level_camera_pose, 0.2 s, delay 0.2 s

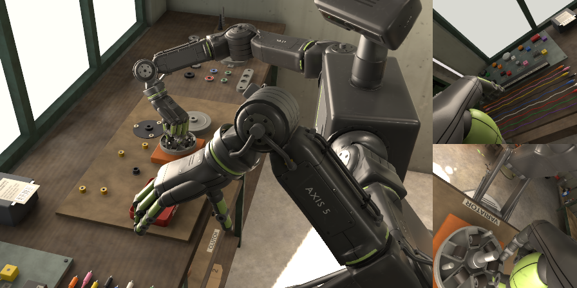R -116 880 1222, -10 99 -11, 89 4 -45, 8, tips 15 30 124, 15 63 125, 6 44 74, -10 40 66, -22 39 60. L -38 519 519, 0 100 0, 99 0 -12, 96, tips 15 12 123, 21 -106 124, 4 -106 125, -13 -107 122, -28 -104 102. Base. Camera 976, 1 59 81, 100 -1 0
R471720555490599489589504455008t500500500i500500500m500500500r500500500l500500500 L491630380500600500599500488096t500500500i500500500m500500500r500500500l500500500 B500500500

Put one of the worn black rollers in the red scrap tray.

R471724556490599489589504455008m500500499r500500499
